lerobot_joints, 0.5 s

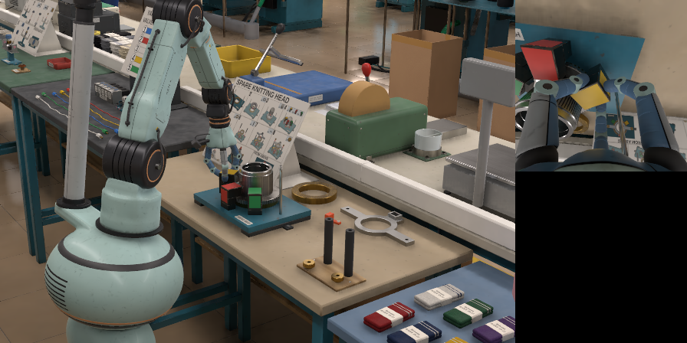R joints -29 18 117 -12 37 -24, 364 191 100, 3 -4 -100, 46 89 -2, 30, tips 0 -29 146, 11 6 141, -25 14 146. Torso joints 260. Base. Camera -891 -1615 937, 57 74 -35, 79 -61 0
{"j1.pos": -28.6, "j2.pos": 18.1, "j3.pos": 117.3, "j4.pos": -12.0, "j5.pos": 37.2, "j6.pos": -24.5, "grip.pos": 21, "thumb_x.pos": 0.0, "thumb_y.pos": -28.6, "thumb_z.pos": 146.0, "index_x.pos": 10.7, "index_y.pos": 6.2, "index_z.pos": 140.7, "middle_x.pos": -24.7, "middle_y.pos": 14.1, "middle_z.pos": 145.8, "t1.pos": 259.7, "forward.pos": 0.0, "left.pos": 0.0, "turn_left.pos": 0.0}

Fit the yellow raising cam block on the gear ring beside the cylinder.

{"j1.pos": -28.9, "j2.pos": 19.1, "j3.pos": 117.7, "j4.pos": -13.7, "j5.pos": 36.0, "j6.pos": -22.5, "grip.pos": 11, "thumb_x.pos": -1.0, "thumb_y.pos": -6.6, "thumb_z.pos": 136.0, "index_x.pos": 6.3, "index_y.pos": 2.4, "index_z.pos": 137.7, "middle_x.pos": -2.9, "middle_y.pos": -10.9, "middle_z.pos": 128.8, "t1.pos": 259.8, "forward.pos": 0.0, "left.pos": 0.0, "turn_left.pos": 0.0}
